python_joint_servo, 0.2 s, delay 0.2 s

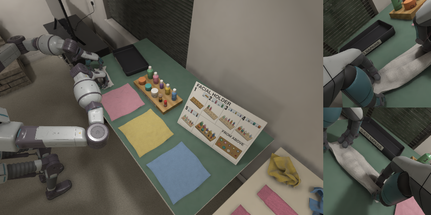R joints 106 32 -73 116 42 -91 69, 722 14 20, 0 -1 -100, 99 11 0, 0, tips 24 55 153, 30 74 153, 5 63 154. L joints 107 55 -70 114 56 -71 45, 766 198 31, -1 1 -100, -97 23 1, 37, tips 22 -29 153, 30 -86 155, 6 -86 155. Torso joints 281. Base. Camera 469 -1044 1054, 36 48 -80, 79 -61 -1
right.servo_j([1.846, 0.563, -1.266, 2.028, 0.728, -1.587, 1.202])
right.gripper.move(0.000)
right.move_thumb(0.024, 0.055, 0.153)
right.move_index(0.030, 0.074, 0.153)
right.move_middle(0.005, 0.063, 0.154)
left.servo_j([1.866, 0.968, -1.226, 1.984, 0.985, -1.239, 0.783])
left.gripper.move(0.037)
left.move_thumb(0.022, -0.029, 0.153)
left.move_index(0.030, -0.086, 0.155)
left.move_middle(0.006, -0.086, 0.155)
torso.move(0.281)
base.move(0.000, 0.000, 0.000)

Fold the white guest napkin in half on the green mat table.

right.servo_j([1.844, 0.563, -1.267, 2.026, 0.726, -1.584, 1.202])
right.move_thumb(0.025, 0.081, 0.140)
right.move_index(0.029, 0.062, 0.148)
right.move_middle(0.007, 0.052, 0.149)
left.servo_j([1.851, 0.967, -1.229, 1.982, 0.971, -1.227, 0.785])
left.gripper.move(0.024)
left.move_thumb(0.022, -0.035, 0.152)
left.move_index(0.030, -0.081, 0.154)
left.move_middle(0.006, -0.083, 0.154)
